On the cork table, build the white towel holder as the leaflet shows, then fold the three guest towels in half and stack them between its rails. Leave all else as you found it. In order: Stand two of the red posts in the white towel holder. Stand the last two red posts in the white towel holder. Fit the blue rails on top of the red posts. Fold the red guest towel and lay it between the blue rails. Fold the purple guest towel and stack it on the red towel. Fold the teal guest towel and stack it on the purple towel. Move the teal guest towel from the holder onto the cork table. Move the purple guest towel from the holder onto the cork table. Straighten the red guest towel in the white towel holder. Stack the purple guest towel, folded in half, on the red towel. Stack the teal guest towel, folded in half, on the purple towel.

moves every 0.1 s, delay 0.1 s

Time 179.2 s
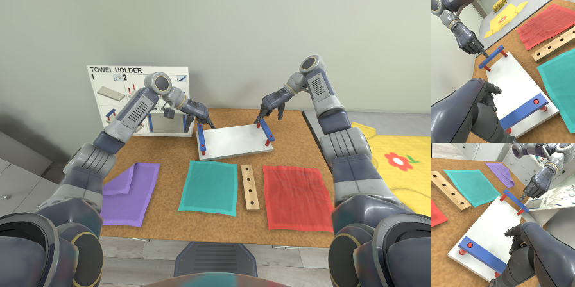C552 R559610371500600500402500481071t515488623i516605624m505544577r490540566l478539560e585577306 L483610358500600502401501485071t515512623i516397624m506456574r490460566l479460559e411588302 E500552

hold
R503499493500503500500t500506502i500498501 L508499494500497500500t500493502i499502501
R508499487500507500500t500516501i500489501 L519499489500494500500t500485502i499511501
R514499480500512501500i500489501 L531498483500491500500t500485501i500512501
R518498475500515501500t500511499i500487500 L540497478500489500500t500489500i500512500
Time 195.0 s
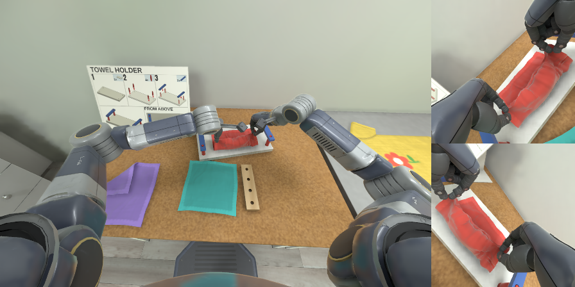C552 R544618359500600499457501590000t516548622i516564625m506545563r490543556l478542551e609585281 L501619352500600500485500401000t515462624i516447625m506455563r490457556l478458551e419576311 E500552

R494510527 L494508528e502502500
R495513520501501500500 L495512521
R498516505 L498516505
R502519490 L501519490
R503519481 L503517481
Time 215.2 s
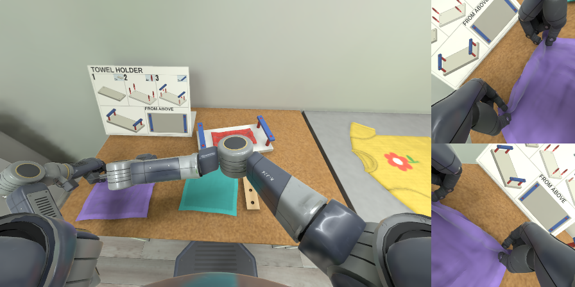C552 R429637320501600500480500598000t514548622i516563625m507545563r490543556l478542551e513581303 L384639316499600497468497405000t515463623i516445625m507455562r490457556l478458551e410623238 E500552

R495489492500493500500 L501484511503500499500t501491497
R496484492500494501500 L501478510e484490504
R499481496 L502478504i502510496
R501486499 L501485500
L501494499
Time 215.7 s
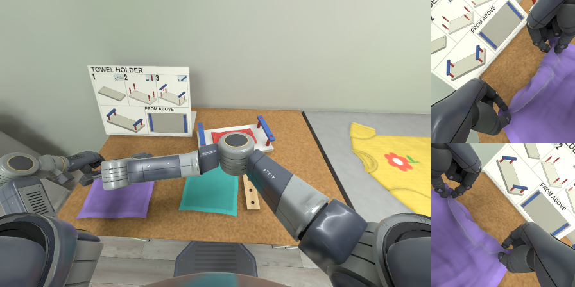C552 R428632318500600500473500596000t514548622i516563625m507545563r490543556l478542551e514578304 L384632319500600499468499405000t516462623i517445625m507455562r490457556l478458551e405620239 E500552

hold
hold
R506490499 L506490499
R511479499500499500500t502503499i501492498 L511478498t500492498i501509497
R517466499e514485512 L517466497500499500500t500493498i501508497
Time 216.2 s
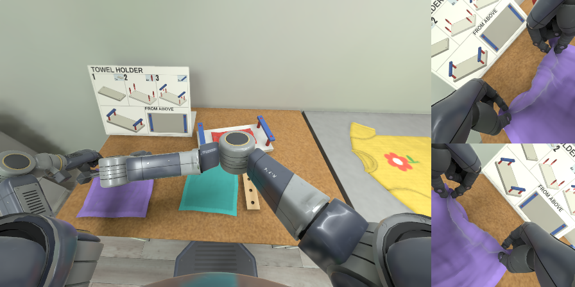C552 R428629318500600500473500596000t514548622i516563625m507545563r490543556l478542551e514577304 L385629319500600500468500405000t516462623i517445625m507455562r490457556l478458551e404619240 E500552

R522457499500498500500i501493498e517481514 L522457496500498500500
R524452499t502503499i500493498e518480513 L524452496500498500500
R525452499500498499500e517479511 L525451496500498499500e476478511
R525451499500498499500e517479510 L525451497500498499500t500494498i500508498e469468506
R525451500499498500500e517479509 L525451497500498500500e463457500
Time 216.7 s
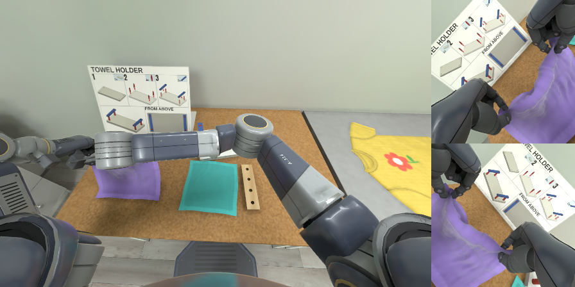C552 R439606318500600501470499595000t514548622i516563625m507545563r490543556l478542551e523568311 L396606318500600500471500404000t516462624i517445625m507455562r490457556l478458551e394612244 E500552

R527452502499498500500t502503499e519479508 L527452498500498500500e463448498
R530454505500497499500e521480507 L530454501500497499500t501492498e467443502
R533458509e525482507 L534457506500497499500e475446514
R536462513500498500500e532477507 L537462510e482446521
R538468518500498500500i501494498e539476505 L539468516500499499500i502508497e490452529
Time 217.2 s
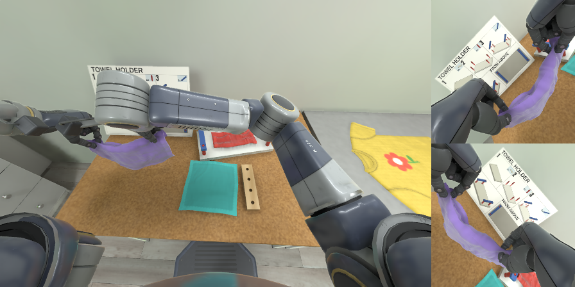C552 R455581321500600500466500594000t514548622i515563625m507545563r490543556l478542551e535557316 L412581319500600500475500403000t515463624i516446625m507455562r490457556l478458551e376584247 E500552

R540474521e539484503 L539474519500498500500e498460538
R540481524e538494501 L540480523e503468540
R540486527 L540486526i501508497
R539491529 L540492528
R539496530 L539496530501500499500
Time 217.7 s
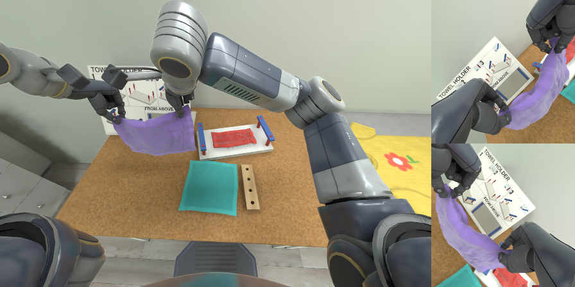C552 R476568333500600500464500593000t514548622i516563625m507545563r490543556l478542551e556550317 L433568330499600499477499403000t516463624i517446625m507455562r490457556l478458551e375561267 E500552

R539499530 L539498530
R539499530500499500500e533508494 L539499530e523483537
R539499531e532506492 L539499530
R539499531 L539499531
R539500531 L538499531
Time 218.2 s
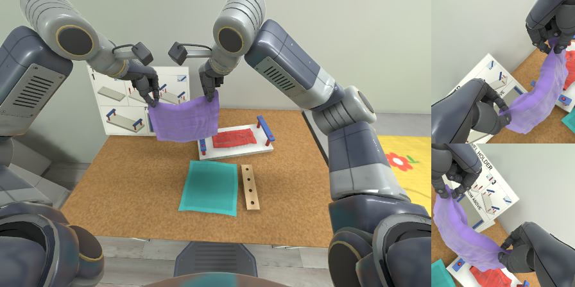C552 R497567350500600500463500593000t514548622i516563625m507545563r490543556l478542551e574554313 L454567347500600499477499403000t516463624i517446625m507455562r490457556l478458551e387552288 E500552

R539500531 L538500531
R538499531 L538500530
R538499531 L539499530
R538499531 L538499530501499500500
R538499530 L538499530
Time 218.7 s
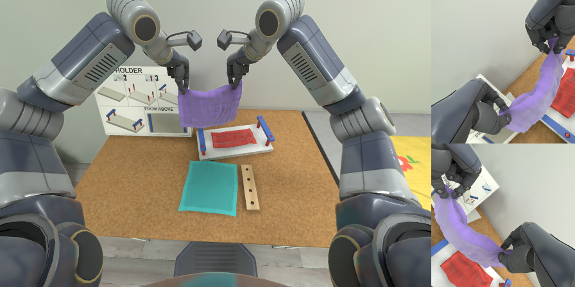C552 R518567367500600500463500593000t514548622i516563625m507545563r490543556l478542551e584558309 L475567364500600499477499403000t516463624i517446625m507455562r490457556l478458551e405548305 E500552

R538500530 L537499530
R535500529 L535499528
R528499522 L527500522
R519499514 L518500515
R509499506 L508499507
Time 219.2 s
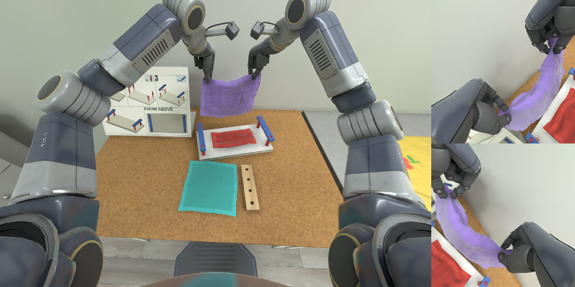C552 R537567383500600500463500593000t514548622i516563625m507545563r490543556l478542551e587558307 L494567380500600499478499403000t515463624i517446625m507455562r490457556l478458551e426545314 E500552

R501498501
hold
hold
hold
L500500499
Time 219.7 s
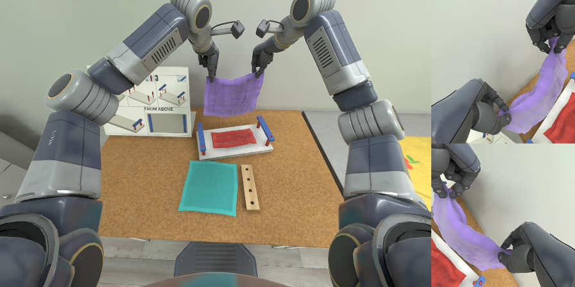C552 R540567385500600500463500593000t514548622i516563625m507545563r490543556l478542551e587558308 L497567382500600500478500403000t515463624i517446625m507455562r490457556l478458551e430545315 E500552

hold
R498500498 L499500499
hold
hold
R499499499
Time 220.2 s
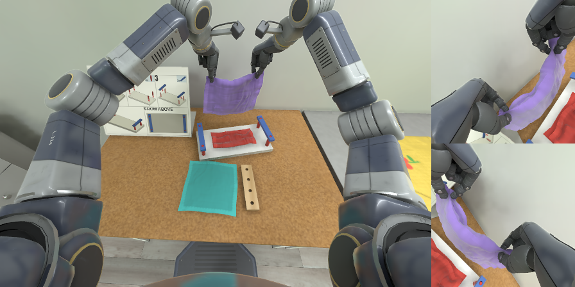C552 R539567385500600500463500593000t514548622i516563625m507545563r490543556l478542551e587558308 L497567382500600500478500403000t515463624i517446625m507455562r490457556l478458551e430545315 E500552

hold
hold
hold
hold
hold
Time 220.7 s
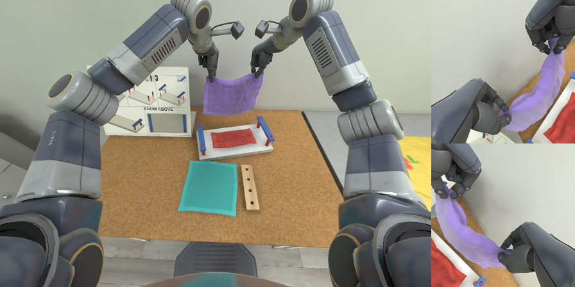C552 R539567385500600500463500593000t514548622i516563625m507545563r490543556l478542551e587558308 L496567382500600500478500403000t515463624i517446625m507455562r490457556l478458551e430545315 E500552

hold
hold
hold
hold
R499507499 L499510499
